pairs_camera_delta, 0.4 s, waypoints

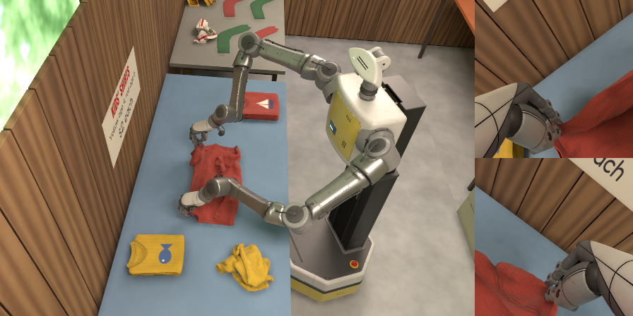R -191 -68 2069, -14 66 74, -99 -14 -7, 0, tips 18 45 134, 26 57 137, 6 55 136, -11 51 131. L -205 228 1851, -10 66 74, 99 11 3, 0, tips 19 -52 130, 26 -62 136, 7 -59 134, -12 -54 132. Base. Camera 1590, 4 -67 -74

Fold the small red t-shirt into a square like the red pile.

R: position x=+25 y=-2 z=-5 rotation rx=+0.4 ry=-1.6 rz=+1.5 thumb thumb_x=+7 thumb_y=+45 thumb_z=-28 index index_x=-8 index_y=-30 index_z=-15 middle middle_x=-1 middle_y=-16 middle_z=-9 ring ring_x=+0 ring_y=+0 ring_z=+0 | L: position x=+13 y=-1 z=-3 rotation rx=+0.1 ry=-1.0 rz=+0.9 thumb thumb_x=+4 thumb_y=-32 thumb_z=-21 index index_x=-6 index_y=+27 index_z=-13 middle middle_x=-1 middle_y=+12 middle_z=-6 ring ring_x=+0 ring_y=+0 ring_z=+0 | base forward=+0 left=+0 turn_left=+0.0
